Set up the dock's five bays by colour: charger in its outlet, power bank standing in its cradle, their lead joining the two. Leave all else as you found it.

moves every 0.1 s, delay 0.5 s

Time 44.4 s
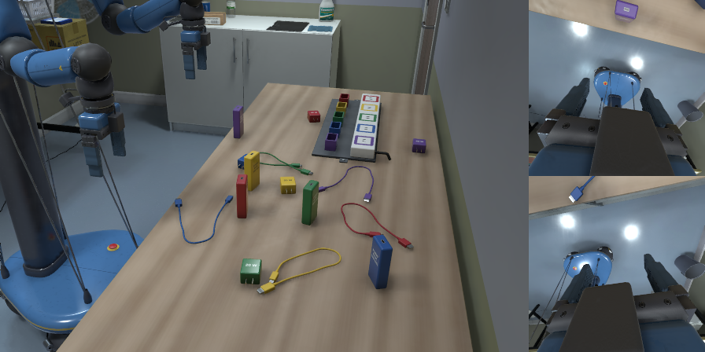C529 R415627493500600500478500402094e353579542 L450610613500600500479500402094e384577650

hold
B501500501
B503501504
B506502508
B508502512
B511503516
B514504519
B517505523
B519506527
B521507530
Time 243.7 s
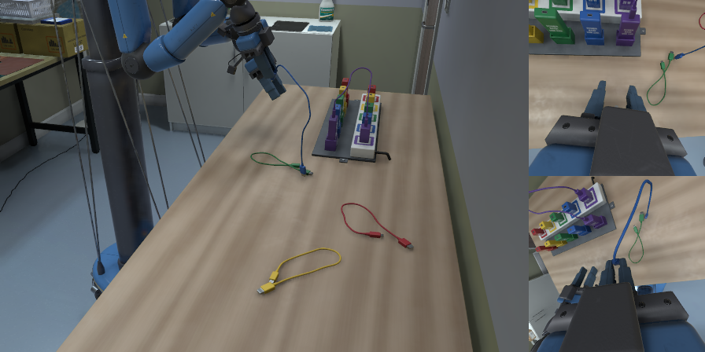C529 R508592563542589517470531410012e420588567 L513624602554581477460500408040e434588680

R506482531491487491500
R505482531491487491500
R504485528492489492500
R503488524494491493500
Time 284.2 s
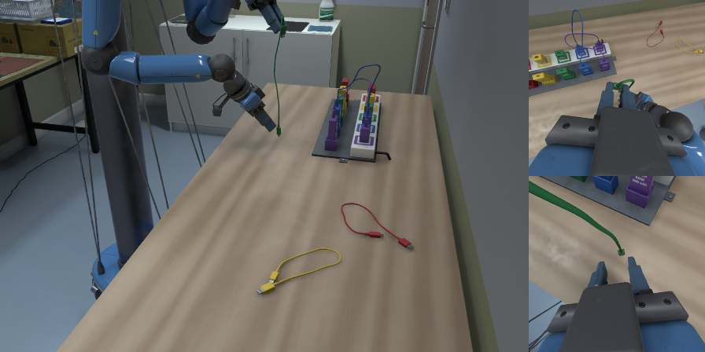C529 R507641582555580524541499409040e393586568 L514574595551577460438500421015e449587661

hold
hold
R501499498
R502499497500500500460
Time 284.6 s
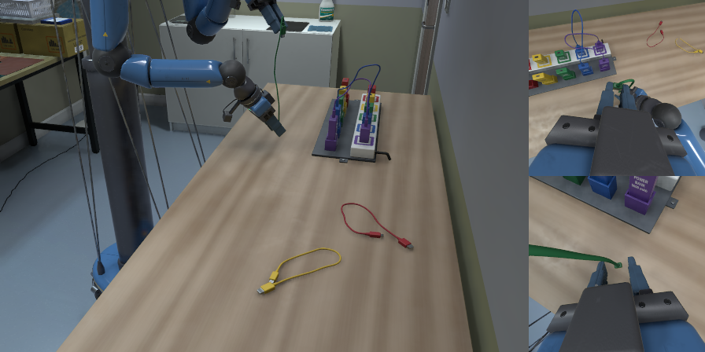C529 R513644584555580524541499409040e401587568 L514574595551577460438500421015e449587661

R502500498
hold
hold
hold
hold
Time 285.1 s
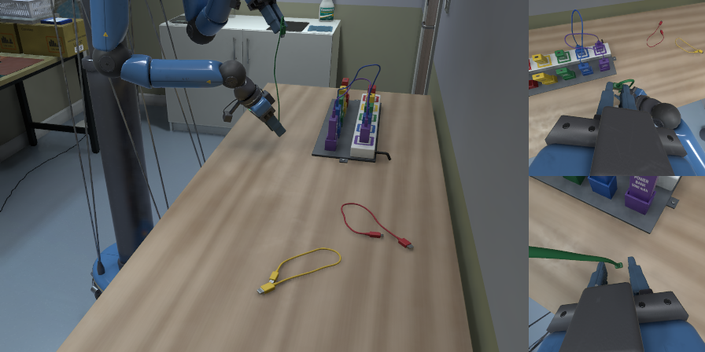C529 R513644583555580524541499409040e401587568 L514574595551577460438500421015e449587661

hold
hold
R500496498500501500500 L504501503500499500500
R501491494500503500500 L510502508499498499500
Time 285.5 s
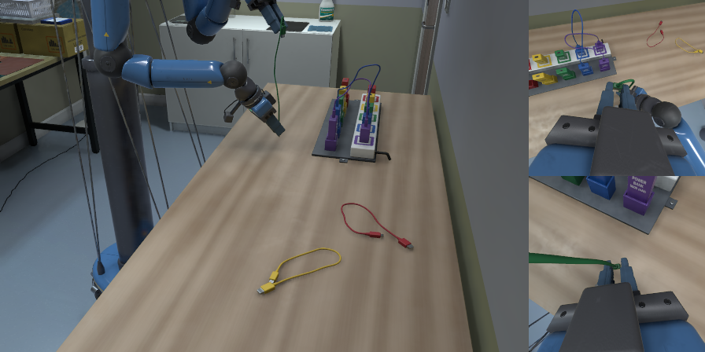C529 R513645583555580524541499409013e402587568 L514574595551577460438500421015e449587661

R503483490500506500500 L518504514499496499500
R504477486500509500500 L525506521499494499500
R507471484500512500500 L531508526499493499500
R510468485500513500500 L535508529499493499500
R516470492500513501500 L536508531498494500500
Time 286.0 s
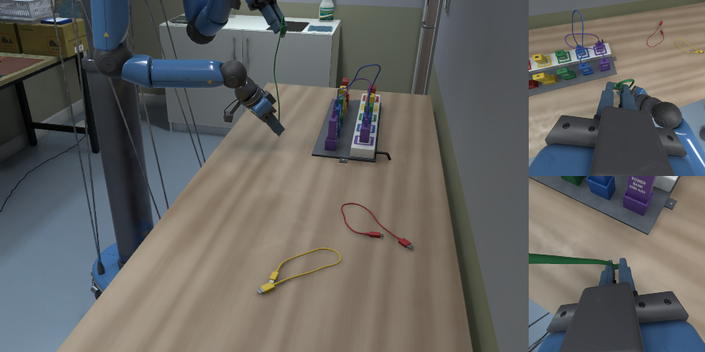C529 R513643582556580523540499408012e401587568 L515574596551576461439500421015e449587662

R523475502500513501500 L535509531497496501500
R529481513500513500500 L535511529496497501500
R534486522501512500500 L535514526496497501500
R536488528501511500500 L536519521497497501500
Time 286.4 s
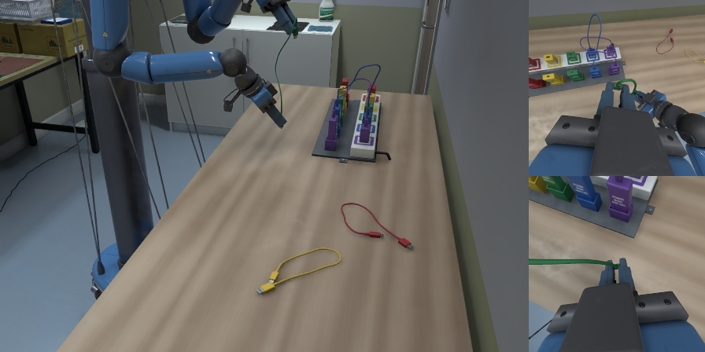C529 R516632576559580515526499403012e402587569 L527577606555575464446499416015e450587665

R536490529500511500500 L537523516498496500500
R537492528500511500500 L537527510500494500500
R537492526501510500500 L536530504501494499500
R534493520501510500500 L534532500501494499500
